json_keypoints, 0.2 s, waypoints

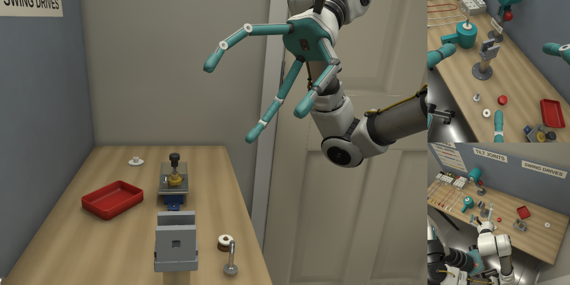R 370 44 252, 13 83 -55, 96 -24 -14, 142, tips 0 -76 200, 67 39 200, -67 39 200. Base. Camera 174 432 361, 52 -78 -36, -82 -56 3
{"arm": {"points": [354.5, -55.7, 317.8, 292.3, 63.4, 264.0, 447.6, 24.0, 240.7], "thumb": [0.0, -76.3, 199.9], "index": [67.4, 39.0, 200.0], "middle": [-67.4, 39.0, 200.0]}, "base": [0.0, 0.0, 0.000]}

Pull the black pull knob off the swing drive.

{"arm": {"points": [370.2, -56.6, 314.8, 328.6, 63.9, 256.7, 458.1, 7.2, 226.3], "thumb": [0.0, -69.3, 200.9], "index": [57.4, 33.0, 201.0], "middle": [-57.4, 33.0, 201.0]}}
